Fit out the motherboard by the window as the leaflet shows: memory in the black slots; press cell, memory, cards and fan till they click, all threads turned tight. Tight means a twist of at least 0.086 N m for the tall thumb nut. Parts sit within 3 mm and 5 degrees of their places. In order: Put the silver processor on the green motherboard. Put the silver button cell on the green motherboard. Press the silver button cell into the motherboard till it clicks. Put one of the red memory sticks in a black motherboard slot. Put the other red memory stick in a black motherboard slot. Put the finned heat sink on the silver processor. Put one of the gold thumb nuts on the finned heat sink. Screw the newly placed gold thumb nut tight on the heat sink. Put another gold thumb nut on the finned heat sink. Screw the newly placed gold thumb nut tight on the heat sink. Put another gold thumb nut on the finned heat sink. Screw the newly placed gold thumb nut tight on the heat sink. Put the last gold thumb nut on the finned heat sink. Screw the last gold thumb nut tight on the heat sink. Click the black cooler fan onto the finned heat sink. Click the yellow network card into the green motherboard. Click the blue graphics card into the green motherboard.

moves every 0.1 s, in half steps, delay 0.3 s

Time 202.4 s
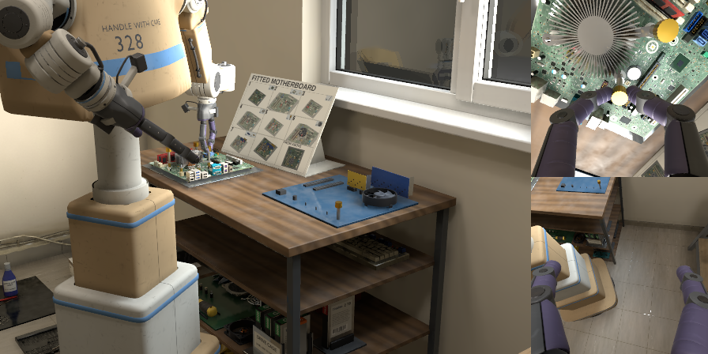C517 R456568519548565559570512430126t500426646i500574647e367516488 L452640782499600500542500591012t500515646i500486646e454577723

L498498499500616500500
L498498499500614500500
L498498499501614498500
L498498499501612498500
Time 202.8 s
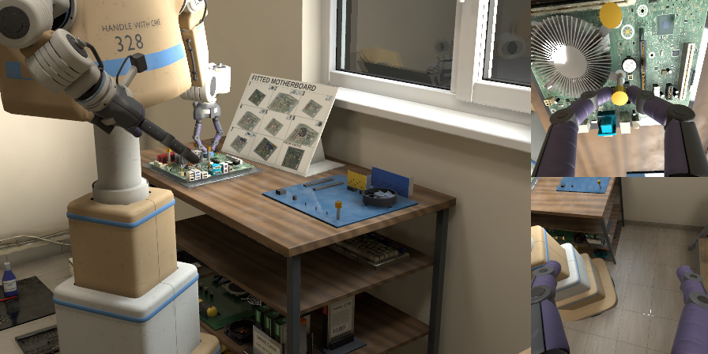C517 R456568519548565559570512430126t500426646i500574647e367516488 L452640782500600500588500547012t500515646i500486646e452579720

L498498499500612500500
L498498499500614500500
L498498499501612498500
L498498499501612498500
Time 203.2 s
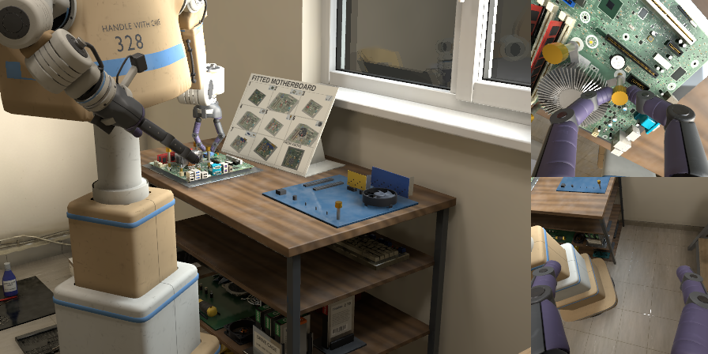C517 R456568519548565559570512430126t500426646i500574647e367516488 L452640782499600500590500457012t500515646i500486646e450581716

L498498499500614500500
L498498501498612499500
L498498501498614499500
L498498501501614498500
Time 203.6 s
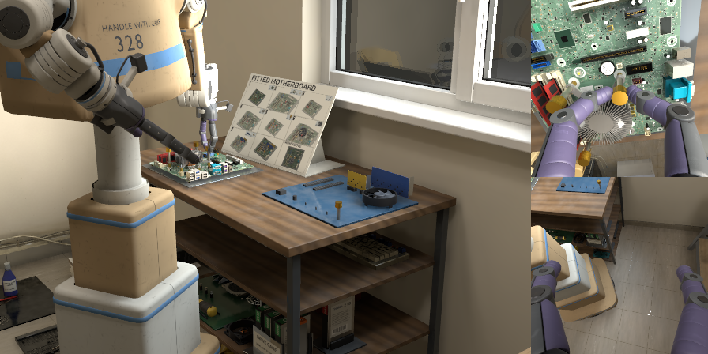C517 R456568518548565559570512430126t500426646i500574647e367516488 L452640782500600500529501404012t500515646i500486646e449582715

L498498499501612498500
L498498501500614500500
L498498501500614500500
L498498501498612499500
